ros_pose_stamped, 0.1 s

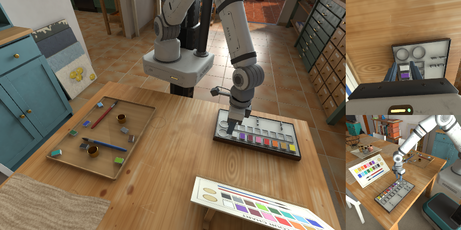R 358 479 66, 0 1 -100, -98 -20 0, 35. Camera 866 519 574, -62 -36 -70, -52 86 1
pose: {position: {x: 0.3579, y: 0.4790, z: 0.0663}, orientation: {x: -0.776, y: 0.631, z: 0.002, w: 0.003}}
gripper: {position: 0.0354}

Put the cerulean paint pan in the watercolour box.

pose: {position: {x: 0.3690, y: 0.4324, z: 0.0663}, orientation: {x: -0.758, y: 0.652, z: 0.000, w: -0.001}}
